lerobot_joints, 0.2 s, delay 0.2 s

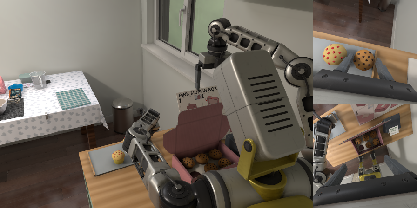R joints 147 -1 -130 51 -25 105 -141, 440 -36 1327, 0 0 -100, 0 -100 0, 110. L joints 88 14 -110 43 79 -52 49, 708 184 938, 52 10 -85, 18 -98 0, 66. Torso joints 447. Base. Camera -343 373 1711, 85 -21 -48, -23 -97 0
{"right_j1.pos": 147.3, "right_j2.pos": -1.2, "right_j3.pos": -129.9, "right_j4.pos": 50.5, "right_j5.pos": -24.7, "right_j6.pos": 104.9, "right_j7.pos": -141.2, "right_grip.pos": 100, "left_j1.pos": 88.2, "left_j2.pos": 13.9, "left_j3.pos": -109.7, "left_j4.pos": 42.9, "left_j5.pos": 79.5, "left_j6.pos": -51.8, "left_j7.pos": 49.3, "left_grip.pos": 60, "t1.pos": 446.9, "forward.pos": 0.0, "left.pos": 0.0, "turn_left.pos": 0.0}

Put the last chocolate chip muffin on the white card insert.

{"right_j1.pos": 147.3, "right_j2.pos": -1.2, "right_j3.pos": -129.9, "right_j4.pos": 50.5, "right_j5.pos": -24.7, "right_j6.pos": 104.9, "right_j7.pos": -141.2, "right_grip.pos": 100, "left_j1.pos": 87.1, "left_j2.pos": 13.7, "left_j3.pos": -109.9, "left_j4.pos": 42.4, "left_j5.pos": 78.5, "left_j6.pos": -50.5, "left_j7.pos": 50.0, "left_grip.pos": 57, "t1.pos": 446.9, "forward.pos": -0.1, "left.pos": 0.0, "turn_left.pos": 0.0}
